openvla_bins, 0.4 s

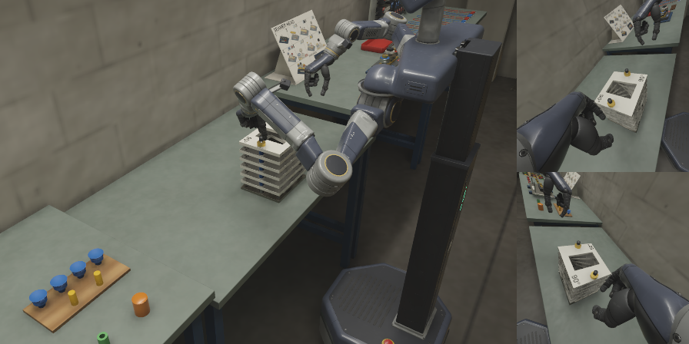R 209 -286 1674, 4 95 30, -99 7 -9, 17, tips 15 25 124, 15 70 125, 6 44 74, -10 40 66, -21 39 59. L 12 -121 1423, 25 77 59, 28 52 -81, 18, tips 14 -24 124, 15 -70 125, 6 -44 74, -10 -40 66, -21 -39 59. Base. Camera 983, -1 -84 -54

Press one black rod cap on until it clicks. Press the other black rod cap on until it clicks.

131 126 129 128 128 128 46 128 128 128 128 128 128 128 128 128 128 128 128 128 128 128 128 129 124 128 128 128 48 128 128 128 128 128 128 128 128 128 128 128 128 128 128 128 128 128 128
